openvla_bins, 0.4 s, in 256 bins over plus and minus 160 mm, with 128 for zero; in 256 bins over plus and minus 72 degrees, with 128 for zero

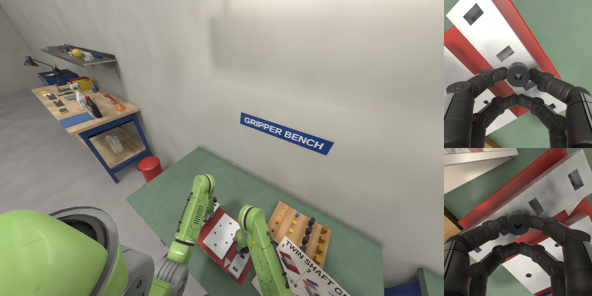R 101 433 662, 0 77 64, -95 20 -24, 20, tips 18 -18 146, 18 19 145, -18 5 142, -18 -5 142. L -74 342 769, 0 77 64, -24 -62 74, 21, tips 18 18 146, 18 -19 146, -18 -5 142, -18 5 142. Base. Camera 896, 0 -77 -64

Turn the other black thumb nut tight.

139 129 127 128 195 184 11 128 127 129 128 128 129 128 128 128 128 128 128 126 135 119 128 194 184 12 128 128 128 128 128 128 128 127 128 128 129 128 128 128 128
